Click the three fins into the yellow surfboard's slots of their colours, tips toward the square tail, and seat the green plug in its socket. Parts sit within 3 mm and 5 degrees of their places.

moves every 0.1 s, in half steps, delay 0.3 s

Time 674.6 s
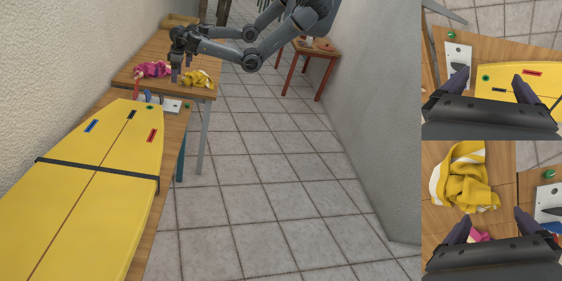C538 R484675676500600500491500400094e574610669 L474649562500600500491500400094e562609551

hold
B501501504
B504505513
B507511526
B510517539
B513521550
B515525559
B516528566
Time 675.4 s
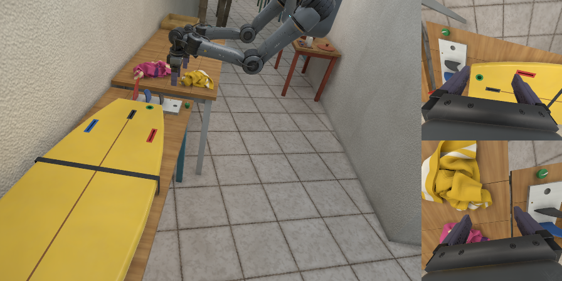C538 R476674661500600500499500400094e566610661 L474649547500600500499500400094e563609542

B518530572
B519531574
B518532575
B517531573
B517529568
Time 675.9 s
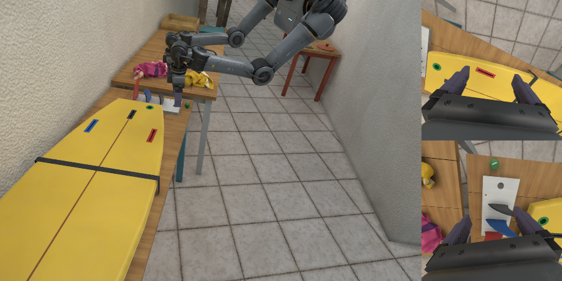C538 R457675606500600500524500403094e544610628 L484649494500600500524500403094e571609513

B516526562
B513522553
B511518543
B508513531
B505507518
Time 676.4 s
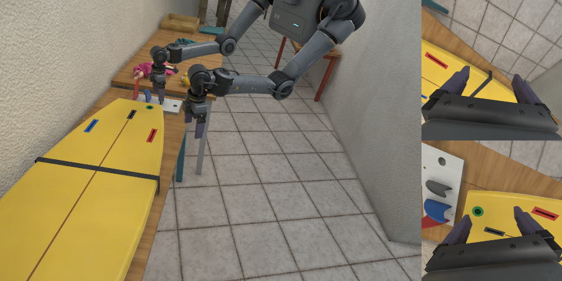C538 R452674548500600500547500412094e531610592 L506649447500600500547500412094e586609486

B502502508
B503501509
B509503519
B515506532
B520508545
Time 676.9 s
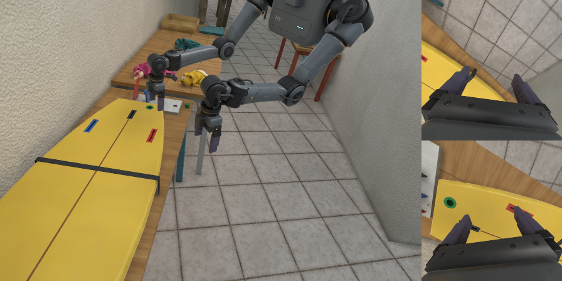C538 R454675532500600500553500415094e529610581 L515649436500600500554500416094e591609480

B524510555
B528511563
B531512569
B532513574
B532514576
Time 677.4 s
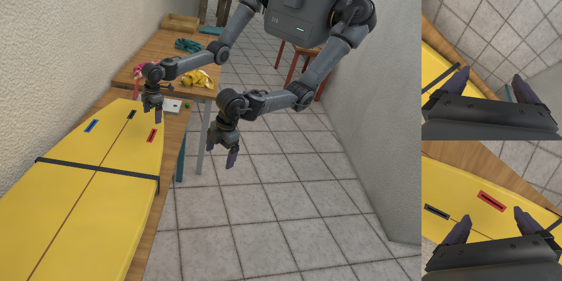C538 R455675494500600500568500426094e520610556 L532649410500600500568500426094e600609467

B532514575
B532513573
B530512568
B527511561
B522509552
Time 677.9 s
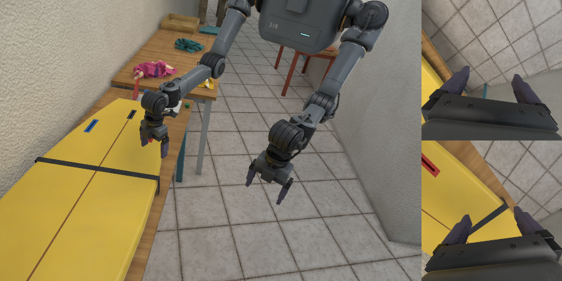C538 R470675436500600500586500448094e516610514 L568649377500600500586500448094e617609451

B518507542
B513505531
B508503518
hold
hold
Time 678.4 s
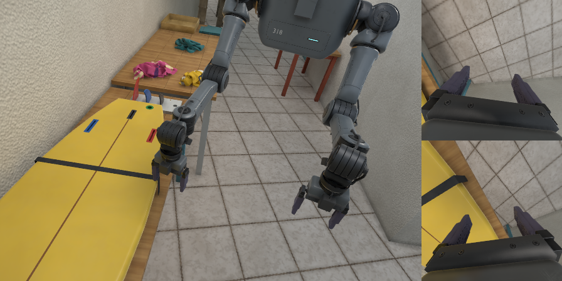C538 R489674401500600500594500465094e519610486 L596649361500600500594500465094e630609444

hold
hold
hold
hold
hold
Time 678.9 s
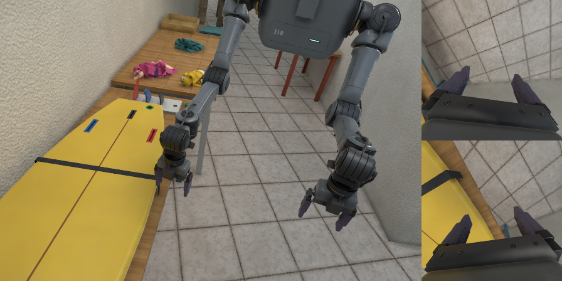C538 R490675400500600500594500466094e519610485 L597649361500600500594500466094e631609443

E491500
E470499
E441497
E410496
E382495
E361494
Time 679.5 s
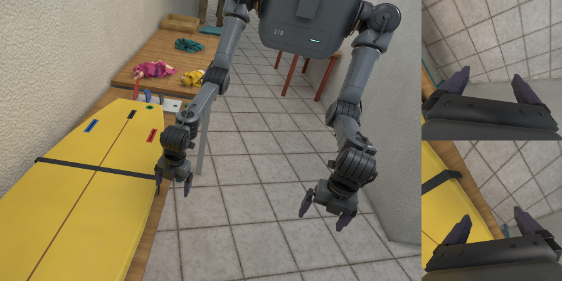C538 R490675400500600500594500466094e519610485 L598649361500600500594500466094e631609443

E347494
E343494
E348494
E362494
E384495
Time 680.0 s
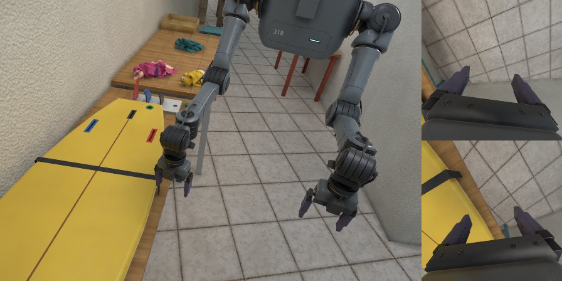C538 R490675400500600500594500466094e519610485 L598649361500600500594500466094e631609443

E412496
E446498
hold
hold
hold
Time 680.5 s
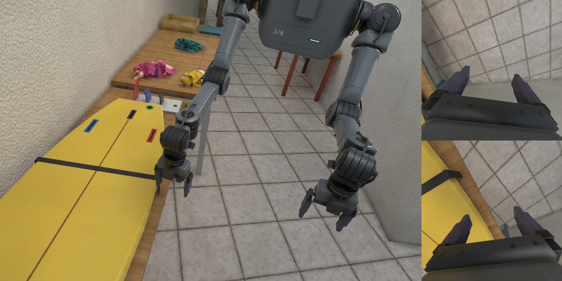C538 R490675400500600500594500466094e519610485 L597649361500600500594500466094e631609443

hold
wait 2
R495498515500500500460
R490496535498502500460
R480494566496510501460
R475492588496518501500
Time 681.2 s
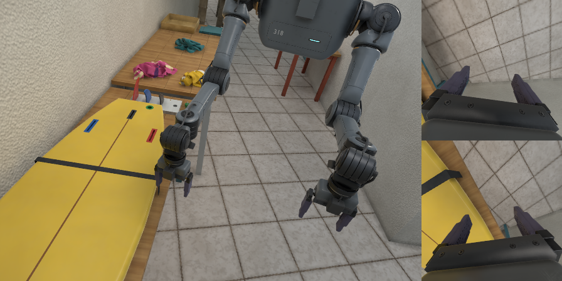C538 R490674400500600500594500466094e520611486 L598649361500600500594500466094e631609443

R470490599494530501460
R468488602493542504462
R468488602493550504500
R468488602494556501500
R468488602494558499500
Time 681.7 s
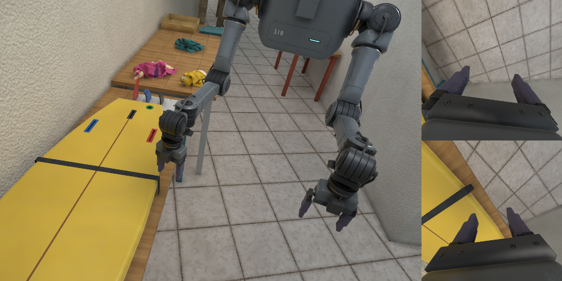C538 R484672421498600495586499450050e524622508 L597649361500600500594500466094e631609443

R468490602494556499500
R470490603496556499500
R470488603498558499500
R469488604500558498500
R469490604500556498500
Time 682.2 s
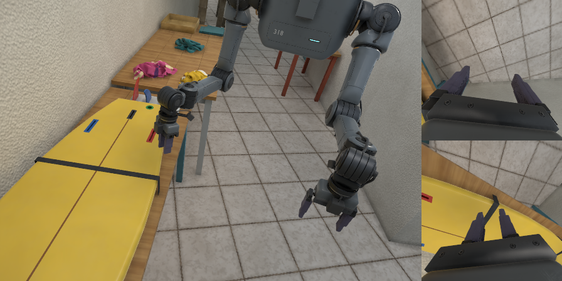C538 R475669449494599491549495413033e530626529 L598649361500600500594500466094e631609443

R469490604500556498500
R470488603501556496500
R470488603501556496500
R469488604501556496500
R471490605503556493500
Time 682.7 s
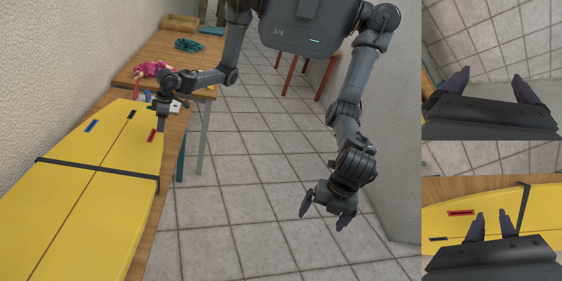C538 R466665478491599493497493400033e536625543 L598649361500600500594500466094e631609443

R471488605503558493500
R471488605503558493500
R470488603503556493500
R472488603503556493500
R470488603501556496500
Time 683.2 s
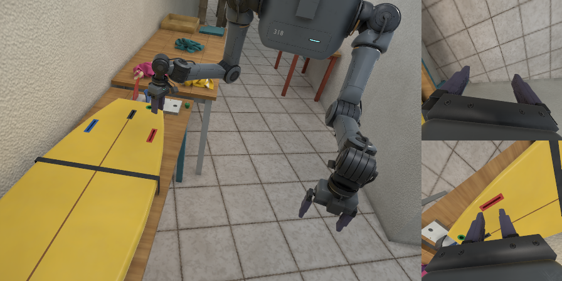C538 R458662507495600498445495417033e537624549 L597649361500600500594500466094e631609443

R469488604500556500500
R469488604501556504500
R469488604501556504500
R469488606501556504500
R469488604501550504500
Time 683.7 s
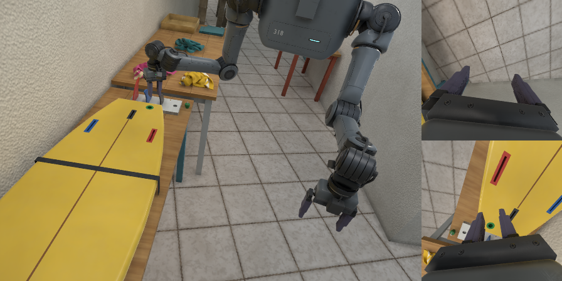C538 R450658536498600500410498457033e533623553 L597649361500600500594500466094e631609443

R470488603501542504500
R470488603502530501500
R469488604502518501500
R469488604502510501500
R470488603
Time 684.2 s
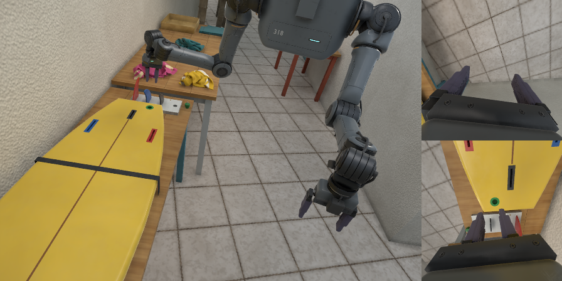C538 R442655564495600501400495502033e526621557 L598649361500600500594500466094e631609443

R469488604504500501500
R469486604505498503500
R470486601505498503500
R473488595
R478492573
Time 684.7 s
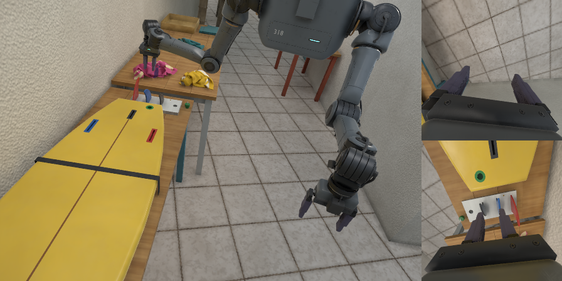C538 R433652593494600503401494509033e512618560 L597649361500600500594500466094e631609443

R486494546
R494498520
R497500507
hold
hold
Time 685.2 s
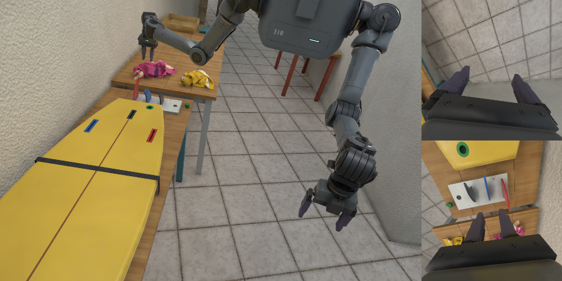C538 R428649613493600504401493508033e502612563 L597649361500600500594500466094e631609443

hold
R500508498e500506502 L500506500e500506500
R500518500e500518502 L500518500e500518500
R500530500e502532501 L500532500e500532500
R500542500e502540500 L500542500e500540500
R500552500e499544496 L500550500e502544501
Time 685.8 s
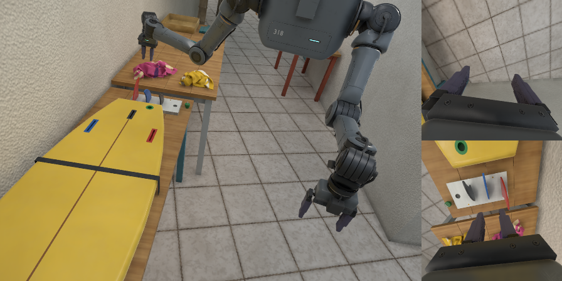C538 R427651613493600505401493508033e502614563 L597650361500600500594500466094e631611443

R500552500e499544496 L500552500e502544501
R500546500e502542500 L500546500e500542500
R500540500e502542501 L500542500e500542500
R500540500e502542501 L500540500e500542500
R500540500e502542501 L500540500e500542500
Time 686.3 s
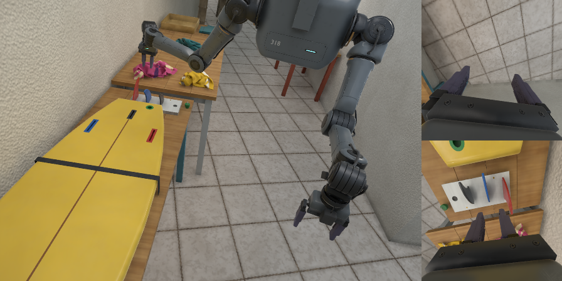C538 R427663613493600505401493508033e502626563 L597663361500600500594500466094e631622443

R500544500e502542500 L500542500e500542500
R500542500e500542500 L500540500e500542500
R500540500e500542502 L500540500e500542500
R500540500e500542502 L500542500e500542500
R500542500e500542500 L500544500e500542500
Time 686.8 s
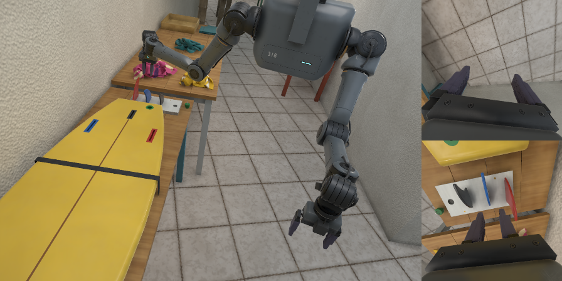C538 R427675613493600505401493508033e502637562 L597674361500600500594500466094e631634443

R500540500e502542501 L500540500e500540500
R500532500e503540505 L500530500e498540500
R500518500e502530508 L500518500e498530499
hold
hold
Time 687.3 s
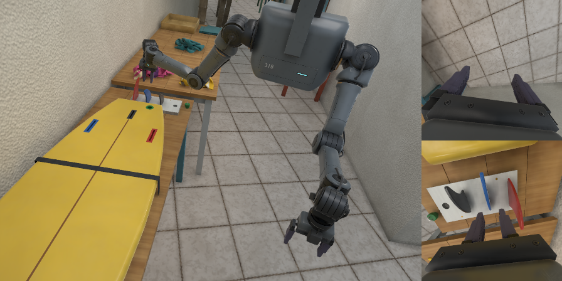C538 R428686613493600505401493508033e502649563 L597685361500600500594500466094e631645443

R500502500
hold
hold
R500514500500500498500
R502530501497502497500
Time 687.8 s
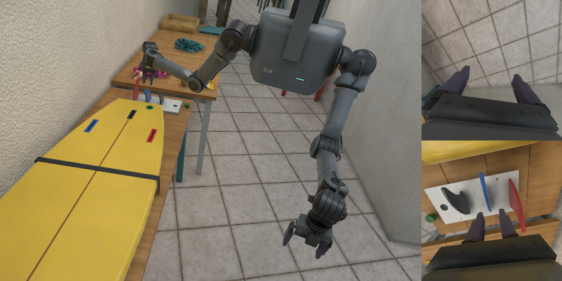C538 R428687613493600505401493508033e502650564 L597687361500600500594500466094e631647443

R504554501494502491500
R504576501493500489500
R504580499494500493500
R501570498498500499467
R500552500
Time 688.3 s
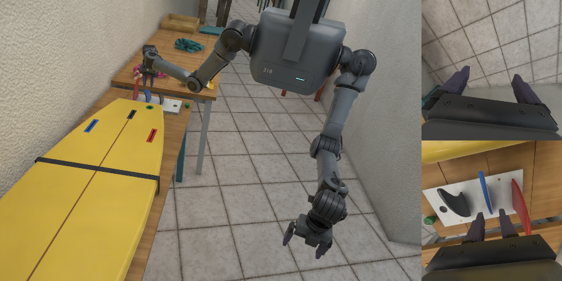C538 R428697613498600502400498509033e499650561 L598687361500600500594500466094e631647443

R500532500
R500514500
hold
R500500500
hold
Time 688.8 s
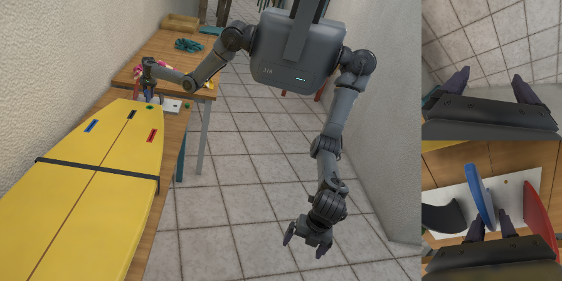C538 R428711613500600500400499509032e495650557 L597687361500600500594500466094e631647443

hold
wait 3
R499498502
hold
hold
hold
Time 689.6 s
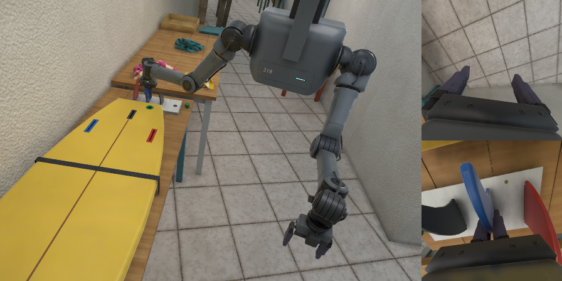C538 R428711613500600500400499509012e495649557 L598687361500600500594500466094e631647443

R500486500
R500470502
R500446502
R500424500502500501500
R496406501509500512500
R491400498516500523500
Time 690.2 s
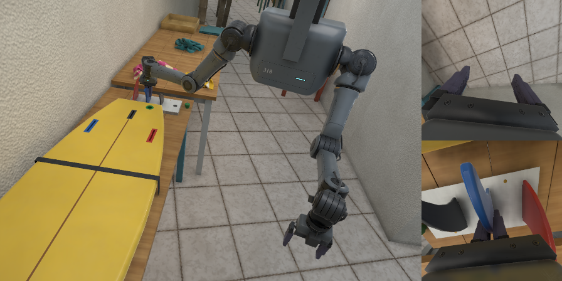C538 R428706613499600500400499509012e497650559 L598687361500600500594500466094e631647443

R480406476519496528500
R466422450520488526500
R457448430519468518500
R454472418519446510500
R456488418519432502500
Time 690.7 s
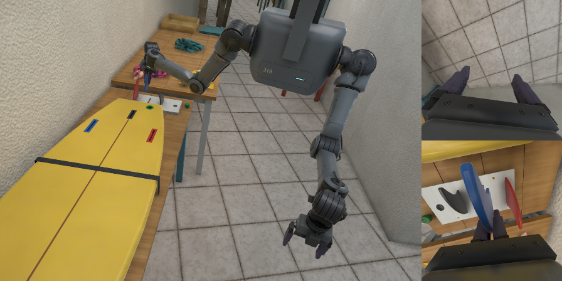C538 R425681610482597513402481505012e507654561 L598687361500600500594500466094e631647443

R459496421520426497500
R460500423519424495500
R462502423519424492500
R464502424518426490500
R464502424518424490500
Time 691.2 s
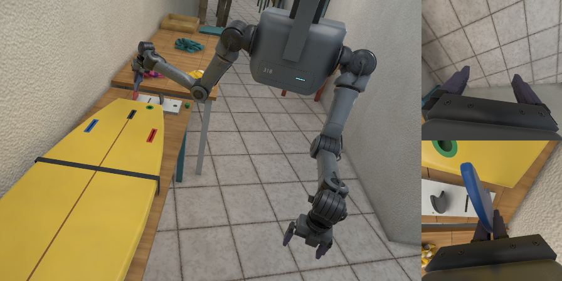C538 R413676588468594516417480448012e507657550 L598687361500600500594500466094e631647443

R464502424518424490500
R464502422518424490500
R464500422516424488500
R466500424516426488500
R466502424515424486500
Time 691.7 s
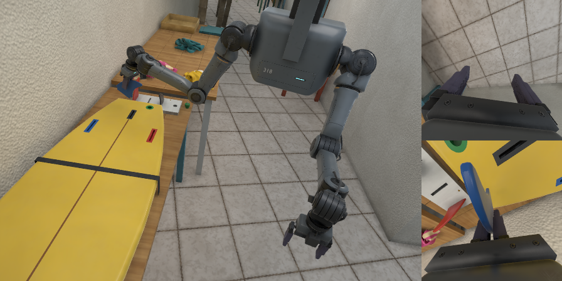C538 R403677567469594509473500404012e502656543 L598687361500600500594500466094e631647443

R468502423513422485500
R468502423510422481500
R468502423509422477500
R468500425509422477500
R468500425508422480500
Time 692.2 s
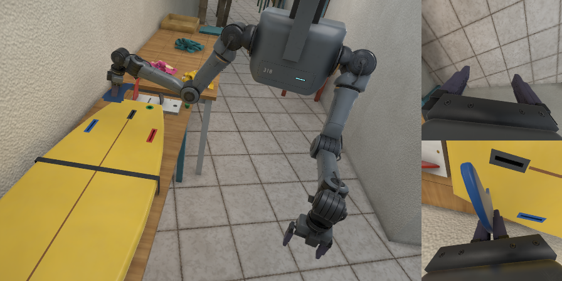C538 R394677546477597502545513412012e491651536 L598687361500600500594500466094e631647443

R466502422504422483500
R465504420503426485500
R463512418502442491500
R464522422501462496500
R476530448500482498500
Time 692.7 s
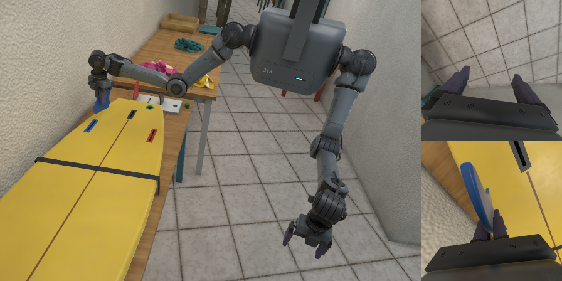C538 R385678525497600500594503467012e474637528 L598687361500600500594500466094e631647443

R488530476
R496520493499502502500
hold
hold
hold
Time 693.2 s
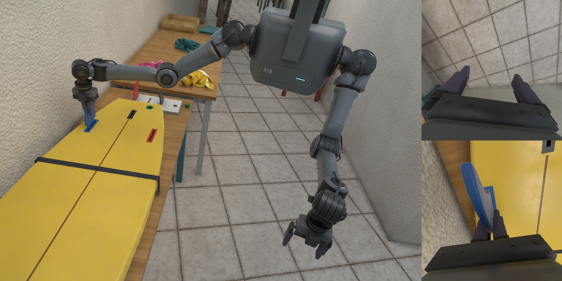C538 R379685511500600501600500492012e467629525 L597687361500600500594500466094e631647443

R500512500
R500522500
R500524500
R498522500
R498520500
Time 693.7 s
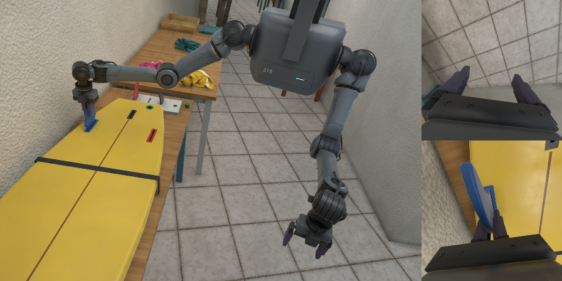C538 R379687510500600500600500491012e467629525 L597687361500600500594500466094e631647443

R500518500
R500518500
R500520500
R500520500
R500524500
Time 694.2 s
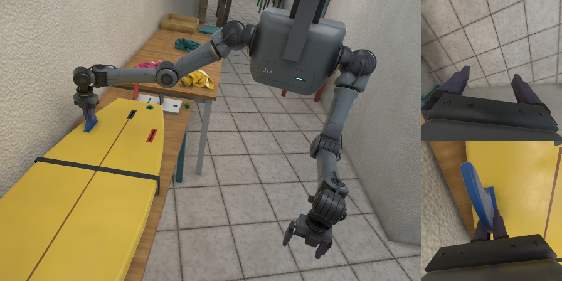C538 R378692511500600500600500491012e467628525 L597687361500600500594500466094e631647443

R500524500
hold
hold
R500510500
R500498500
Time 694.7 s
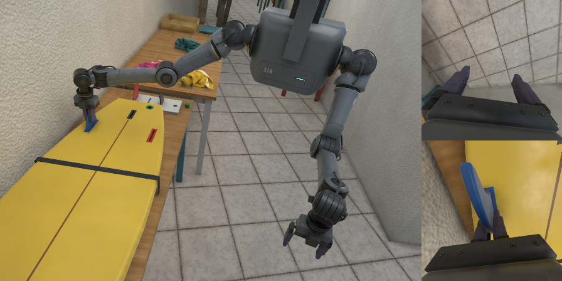C538 R378693511500600500600500491012e467628525 L598687361500600500594500466094e631647443

R500496500
hold
hold
hold
R498496500500500500522
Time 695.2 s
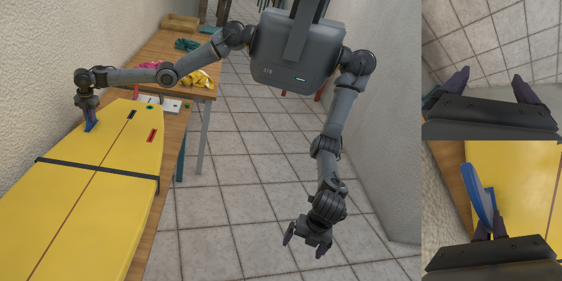C538 R378693511500600500600500491012e467629525 L598687361500600500594500466094e631647443

hold
hold
hold
hold
hold
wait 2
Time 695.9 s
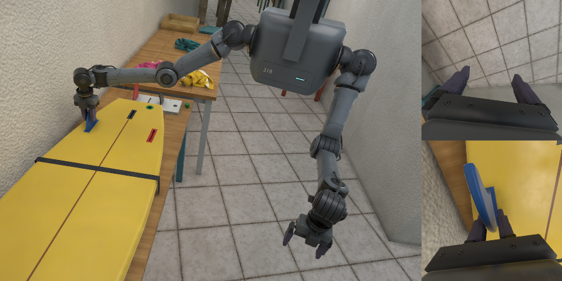C538 R378692511499600500600500491034e467628525 L597687361500600500594500466094e631647443

hold
hold
hold
R501502498
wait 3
R500484500
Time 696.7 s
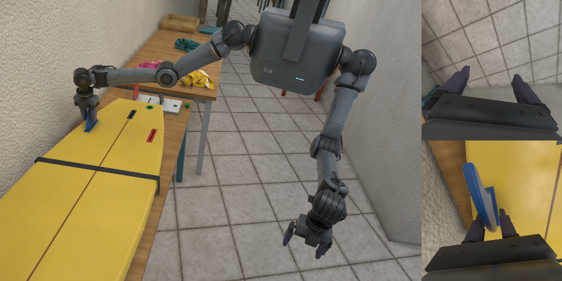C538 R378693510500600500600500491034e467629525 L597687361500600500594500466094e631647443

R500464500
R500438500
R501416504
R506412525
R514426552
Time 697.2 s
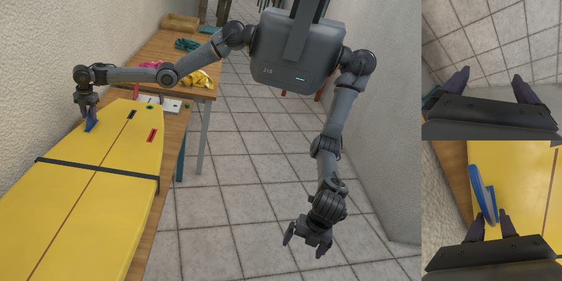C538 R379685510500600500600500491034e467629525 L598687361500600500594500466094e631647443

R522456579
R526486595
R527504600
R527508600
R527510600
